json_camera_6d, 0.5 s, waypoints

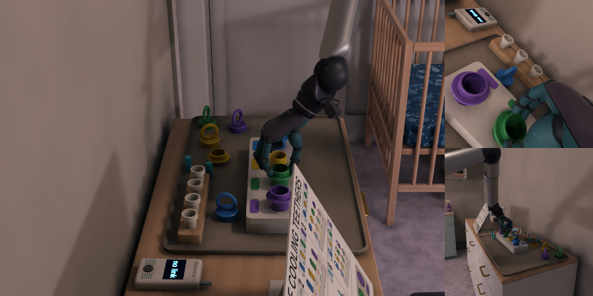R 127 43 1461, 2 88 47, -98 10 -15, 36, tips 15 20 124, 24 70 125, 6 71 125, -10 43 56, -22 42 51. Base. Camera 839, -4 -87 -48
{"arm": {"position": [0.127, 0.043, 1.461], "rotation": [0.178, 0.463, -0.868, -0.984, 0.103, -0.146], "gripper": 0.036, "thumb": [0.015, 0.020, 0.124], "index": [0.024, 0.070, 0.125], "middle": [0.006, 0.071, 0.125], "ring": [-0.010, 0.043, 0.056], "little": [-0.022, 0.042, 0.051]}, "base": [0.000, 0.000, 0.000]}

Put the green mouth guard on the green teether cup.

{"arm": {"position": [0.121, 0.026, 1.459], "rotation": [0.178, 0.463, -0.868, -0.984, 0.103, -0.146], "gripper": 0.058, "thumb": [0.015, 0.009, 0.125], "index": [0.024, 0.083, 0.125], "middle": [0.006, 0.082, 0.125], "ring": [-0.010, 0.041, 0.060], "little": [-0.022, 0.041, 0.054]}, "base": [-0.001, 0.001, 0.000]}
